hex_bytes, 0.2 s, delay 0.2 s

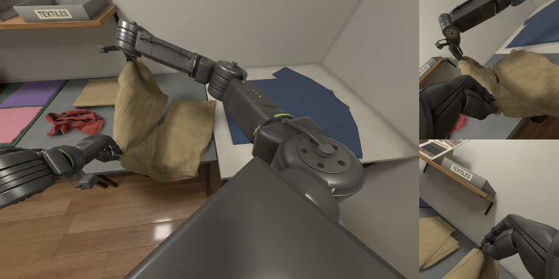R -322 263 592, -36 86 35, -27 -45 85, 0, tips 10 32 104, 18 41 105, 1 43 105, -10 38 102, -23 39 92. L -275 365 204, 2 98 20, -9 20 -98, 0, tips 13 -31 105, 19 -44 106, 3 -43 107, -11 -38 102, -23 -40 92. Base. Head -41 54. Camera 535, 0 81 58, 100 0 0

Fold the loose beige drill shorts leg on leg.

80980180B800800800FFF8008008008008008008008008008008008008008008007F87F88088097FD7E9FFF8008008008008008008008008008008008008008008007EE7F77FD800800
